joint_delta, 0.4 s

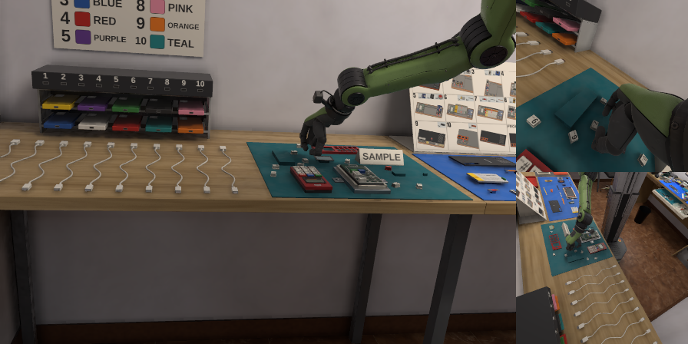R joints -11 37 78 -50 84, 375 -508 20, 13 4 -99, 36 -93 1, 12, tips 18 27 106, 18 66 107, 6 43 74, -10 40 66. Torso joints 846. Base. Camera 480 693 355, 2 -95 -31, -100 -4 7

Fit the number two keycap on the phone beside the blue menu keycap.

R525483455524481499i500500500m500500500r500500499 B500500500
